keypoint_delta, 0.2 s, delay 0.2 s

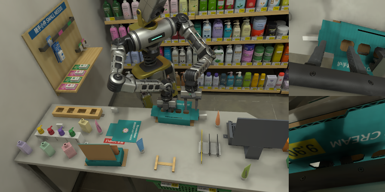R -11 1010 866, -5 96 -27, 97 -2 -25, 13. L 128 931 846, -5 98 -20, -97 1 25, 46. Base. Camera 1027, -10 68 72, 99 15 0

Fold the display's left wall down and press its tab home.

R500522505499496488490497491 L500501499499500500499500500 B500500499
